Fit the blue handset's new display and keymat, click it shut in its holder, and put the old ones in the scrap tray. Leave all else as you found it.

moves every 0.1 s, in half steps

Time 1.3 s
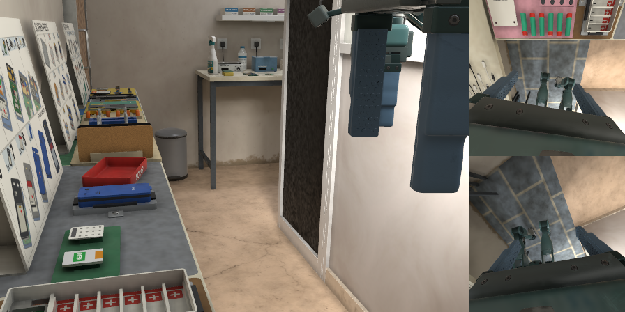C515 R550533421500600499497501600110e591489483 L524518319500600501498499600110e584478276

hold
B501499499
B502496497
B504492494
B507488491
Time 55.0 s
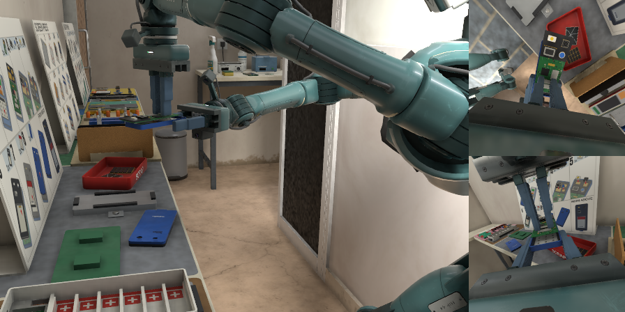C515 R466546474436499423423500564050e559538564 L465540475499600500424499565013e506496413

L512506514
L510508513
L505508507
L502506502
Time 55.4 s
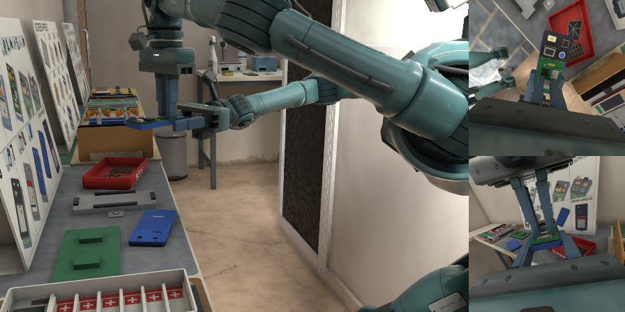C515 R466546474436499423423500564050e559538564 L467542478499600500424499565013e506497414

L500506500
L500506500
hold
hold
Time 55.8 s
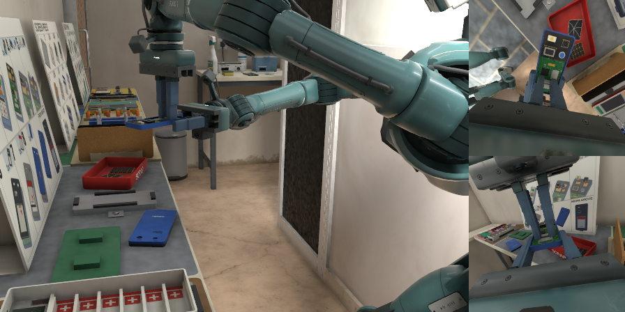C515 R466546474436499423423500564050e559538564 L467543478499600500424499565013e505497414

hold
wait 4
L500500500500500500510
L500500500500500500508
hold
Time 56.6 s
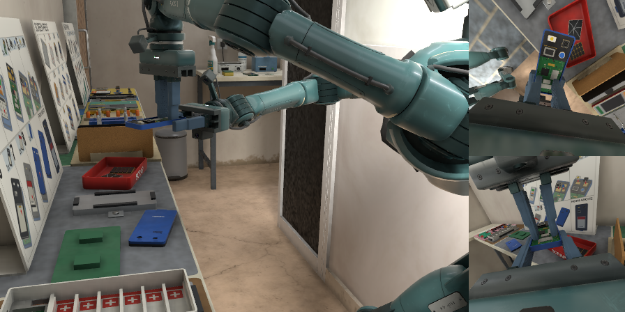C515 R466546474436499423423500564050e559538564 L467543478499600500424499565021e505497414

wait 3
L499484496e506488499
L502472484500496500500e509482491
L504474449500486500500e507482452
L505490410500476500540e507490414
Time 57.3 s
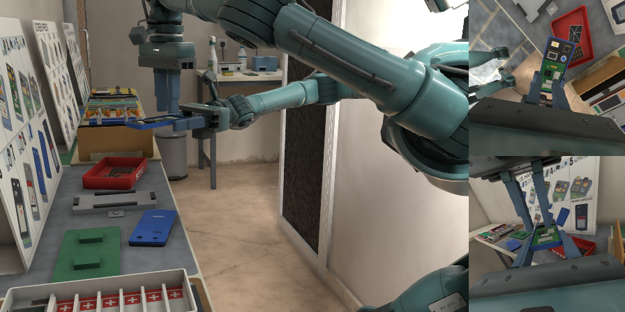C515 R466546474436499423423500564050e559538564 L467539473499600500421499562021e507494410

L503498386500472500540e510496393
L505500384500472498540e516504394
L507504386500470498536e521508398
L507514386500470500500e526516401
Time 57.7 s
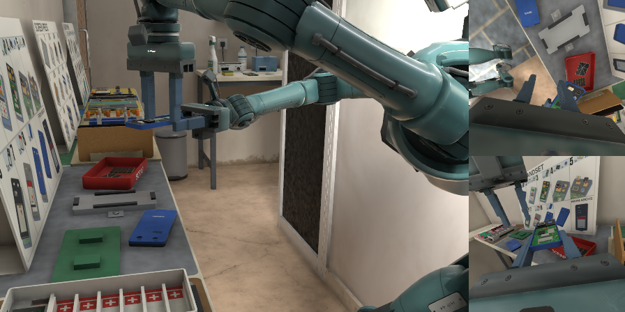C515 R466546474436499423423500564050e559538564 L468539450499600500410499544048e510495388

L506534392500470500500e526526407
L505552400500470498500e526534415
L504566406500470498500
L504572408498470500500
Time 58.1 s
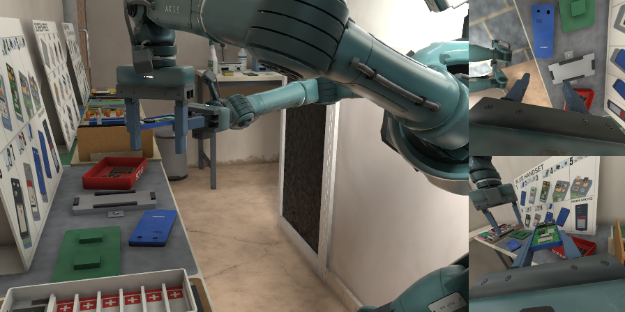C515 R466546474436499423423500564050e559538564 L470549428500600501403499523066e516501369

L505572412498472500500
L506568418500474498500
L505554441500480498500
L503540463500488500500
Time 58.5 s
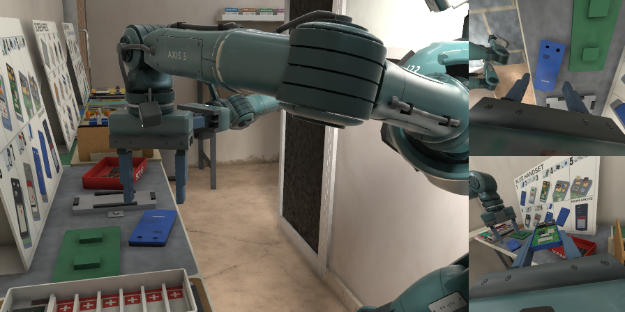C515 R466546474436499423423500564050e559538564 L471563412500600500400500505066e522511357

L500520486
hold
hold
hold
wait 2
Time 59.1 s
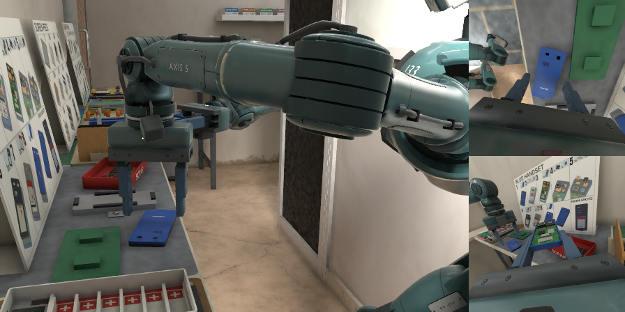C515 R466546474436499423423500564050e559538564 L471565410500600500400500503066e523512355

hold
L500512500
L500524500
L500528498
L500524500
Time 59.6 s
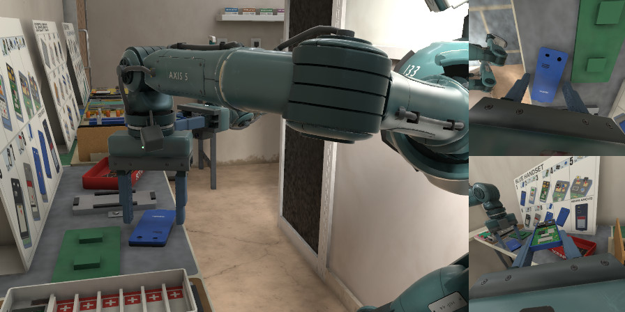C515 R466546474436499423423500564050e559538564 L471569410500600500400500503066e522514355

L502514500
hold
L500500500
L498500500500500500471
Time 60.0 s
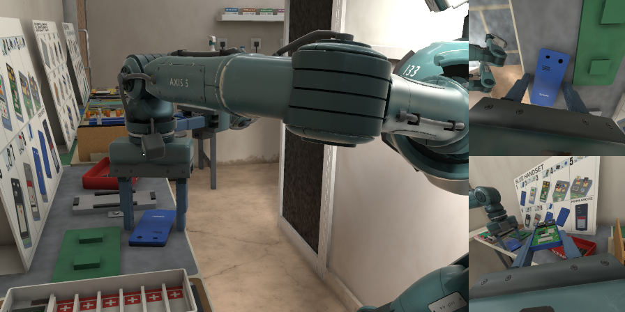C515 R466546474436499423423500564050e559538564 L471571410500600500400500503066e522514355

hold
hold
hold
hold
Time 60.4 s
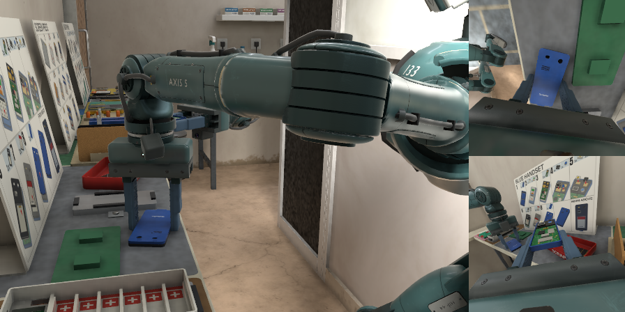C515 R466546474436499423423500564050e559538564 L471571410500600500400500503050e522514355

hold
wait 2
L500484500e502488502
L500470500
L501454504
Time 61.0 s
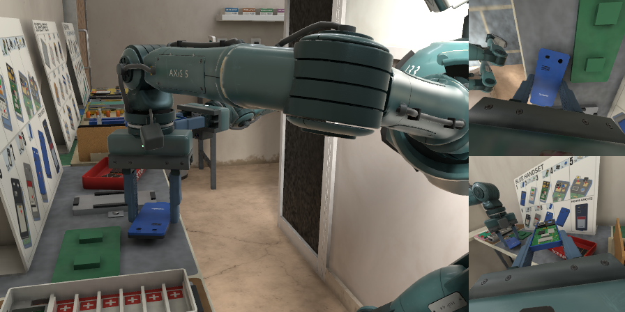C515 R466546474436499423423500564050e559538564 L471567410500600500400500503050e523512355

L499444508500502500500
L496432529500510500500
L494428552500520500500
L490426570498528500500
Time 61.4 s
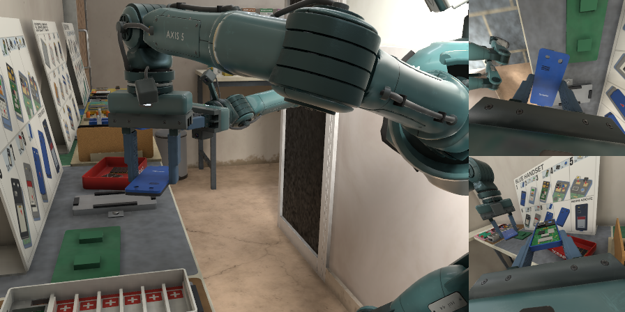C515 R466546474436499423423500564050e559538564 L470553417500600500401500513050e520507360

L490426578500530500500e470450567
L489432585500530500500e473448575
L489440589500532500500
L488460597500532500500
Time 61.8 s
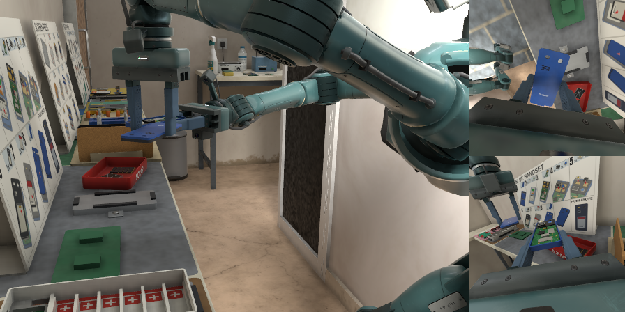C515 R466546474436499423423500564050e559538564 L467539435500600500406500535050e514497375

L488480605500532500500
L486494609500530500500
L486498609502530500500
L486500605502530500500e484496597
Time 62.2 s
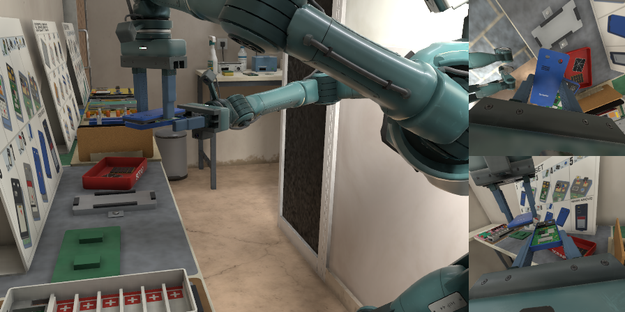C515 R466546474436499423423500564050e559538564 L464538458501600500417501555050e508495395

L486502597500528502500
L490510570500520502500
L495518537500512502500
L498512512
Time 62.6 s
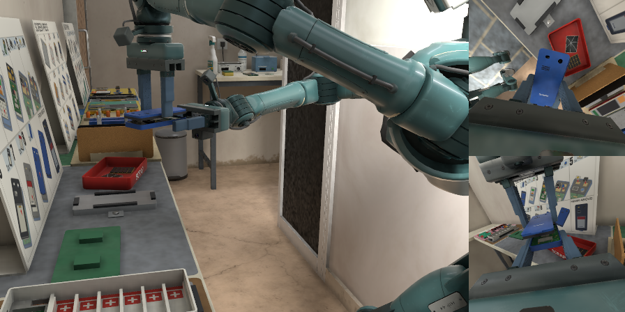C515 R466546474436499423423500564050e559538564 L463540470500600500424500565050e506496410

hold
hold
hold
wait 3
L499500506
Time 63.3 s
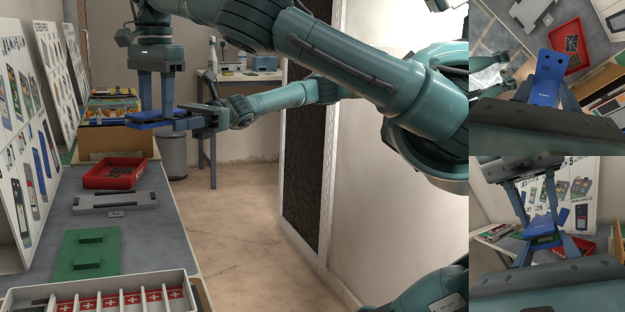C515 R466546474436499423423500564050e559538564 L463540471499600500424500565050e506496410

L498500512
L498506512
L497508507
L498508502
